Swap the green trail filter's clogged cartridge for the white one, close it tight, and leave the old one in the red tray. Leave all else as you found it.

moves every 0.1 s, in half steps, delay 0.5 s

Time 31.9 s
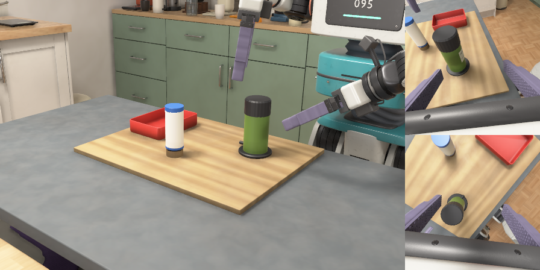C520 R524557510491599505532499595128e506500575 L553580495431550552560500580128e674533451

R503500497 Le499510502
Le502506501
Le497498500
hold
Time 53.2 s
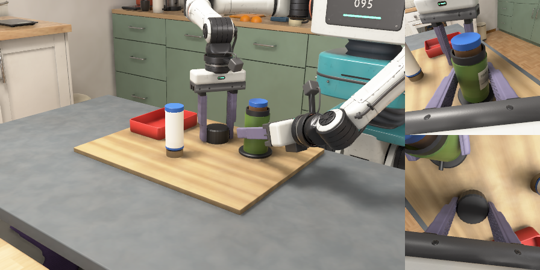C520 R509601520500600500405500469075e496524594 L529590505449531580584500554057e618519463

R504464490465500488500
R506452487454500483500
R513444485446500482500
R523442483445500481500
R531446480443500480500
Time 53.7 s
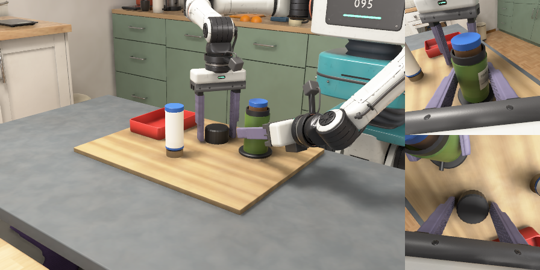C520 R509599520501600495405500469075e495524598 L529590505449531580584500554057e618519463

R537448479443500480500
R541446480443498480500
R544446480445498481500
R541450483448500481500
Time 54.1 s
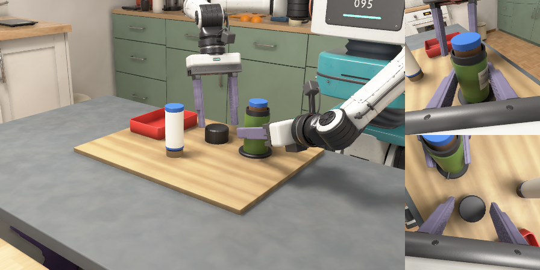C520 R511588516512591460405499469075e496526621 L529590505449531580584500554057e618519463

R539454483449500482500
R531464477457500486500
R529480467468500491500
R526496459481500494500
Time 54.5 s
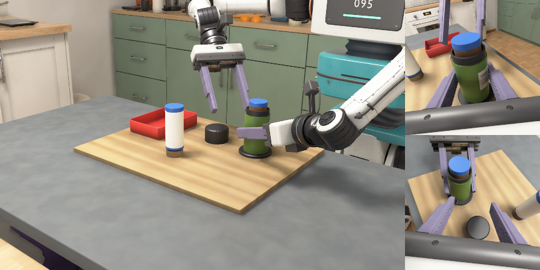C520 R520576512524563427405500468075e501529638 L529590505449531580584500554057e618519463

R521510455
R516514461
R511512472
R506508487
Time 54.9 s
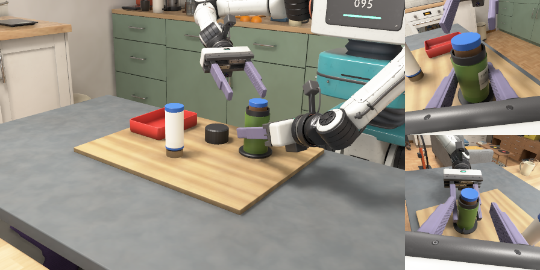C520 R528568508530532410405500469075e503534642 L529590505449531580584500554057e618519463

R501502496
hold
R500500500
R500500500500500500460
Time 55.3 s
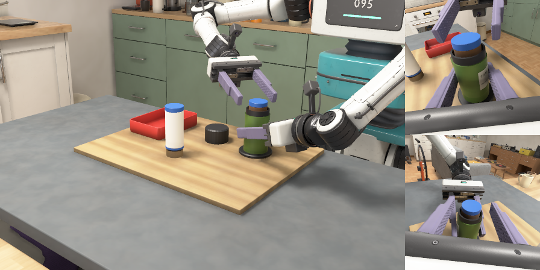C520 R532570499530526408405500468075e500538633 L529590505449531580584500554057e618519463

R500500500500500500460
R500500500500500500460
hold
R500500500500500500460
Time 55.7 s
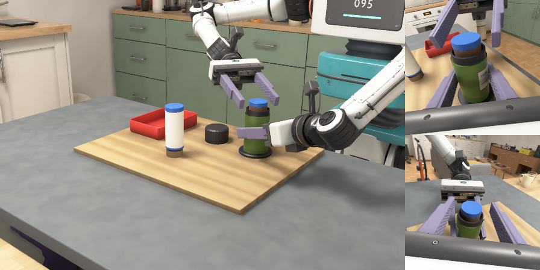C520 R532570498530526408405500469075e500537632 L529590505449531580584500554057e618519463

R500500500500500500460
R500500500500500500490
R500492500500500500490
R500480500500500500490e496478499
R500460500e493460502
R500440500
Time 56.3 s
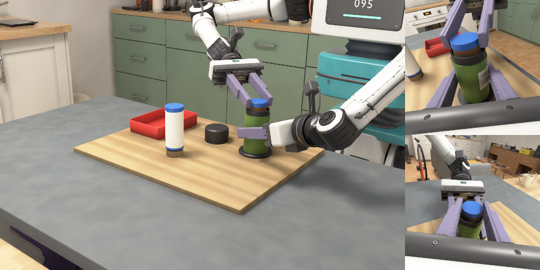C520 R532570498530526408405500469042e500537632 L529590505449531580584500554057e618519463

R500424500
R500418500
R500416500
R500414500
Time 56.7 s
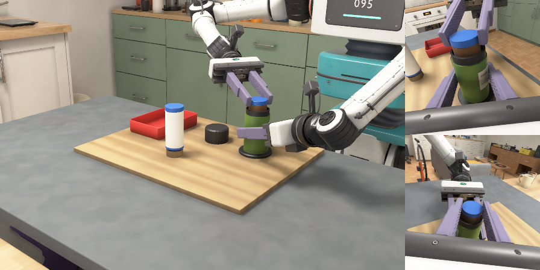C520 R532567498530526408405500469042e499533632 L529590505449531580584500554057e618519463

R492434503507506501500
R475466507520514504500
R460484513527518508500
R436500521537524509500
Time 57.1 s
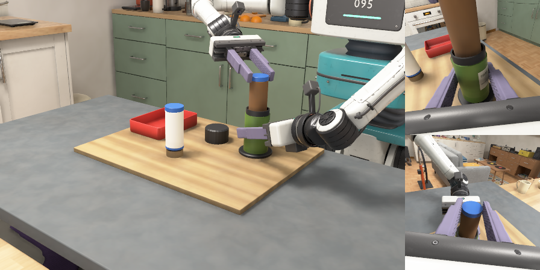C520 R532551498530527408405500469042e499521633 L529590505449531580584500554057e618519463

R413516533544530507500
R403528537546532506500
R403538540546530503500
R412548540547528501500
